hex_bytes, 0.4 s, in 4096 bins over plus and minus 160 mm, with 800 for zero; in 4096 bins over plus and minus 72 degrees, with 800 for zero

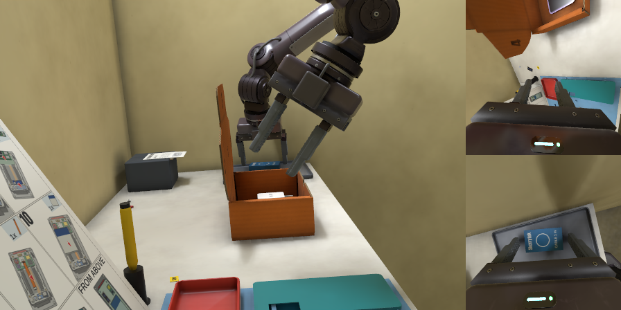R 64 248 1194, 7 94 33, 98 -1 -19, 101. L 48 118 590, -59 81 2, 75 55 -36, 48. Base. Camera 278, -2 19 98, 100 8 0

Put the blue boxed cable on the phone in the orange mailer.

7E580485880B8058062118008008008008008008F4800800800
